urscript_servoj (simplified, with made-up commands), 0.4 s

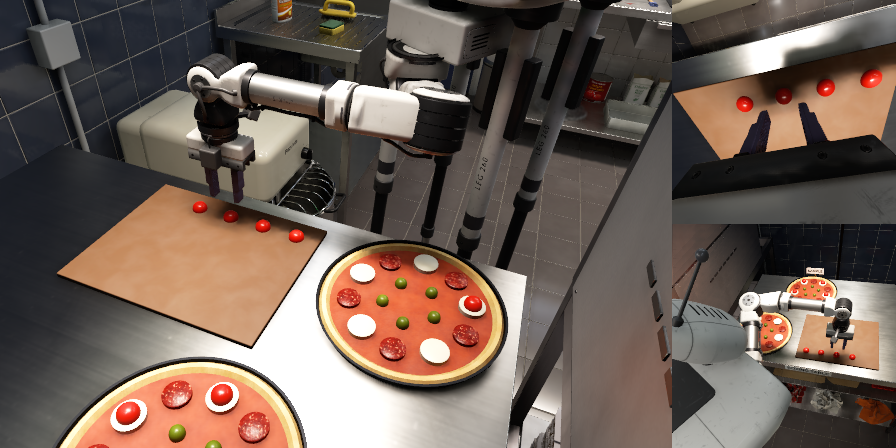R joints -52 107 83 113 72 89 89, 679 -54 76, 0 0 -100, -49 87 0, 41. Torso joints 600. Base. Camera 1020 640 614, -52 -58 -63, -76 64 4
servoj([-0.9045, 1.8747, 1.4500, 1.9695, 1.2488, 1.5612, 1.5463])
rq_move(161)
set_torso([0.600])
set_base([0.000, 0.000, 0.0000])

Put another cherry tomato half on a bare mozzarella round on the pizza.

servoj([-0.7077, 1.8551, 1.5303, 1.8581, 1.2943, 1.5250, 1.4785])
